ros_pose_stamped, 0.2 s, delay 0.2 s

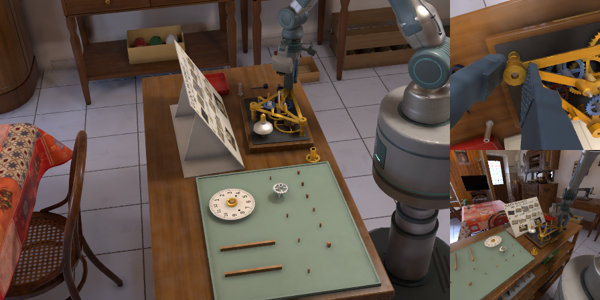R 445 -237 98, 4 9 -99, 36 93 10, 24. Base. Camera 555 1607 1242, 5 -79 -61, -100 -3 -5
pose: {position: {x: 0.4447, y: -0.2372, z: 0.0978}, orientation: {x: 0.186, y: 0.981, z: 0.050, w: 0.011}}
gripper: {position: 0.0238}
base: {forward: 0.0000, left: 0.0000, turn_left: 0.000}

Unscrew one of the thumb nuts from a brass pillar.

pose: {position: {x: 0.4336, y: -0.2380, z: 0.0976}, orientation: {x: -0.260, y: 0.964, z: 0.051, w: -0.016}}
gripper: {position: 0.0004}
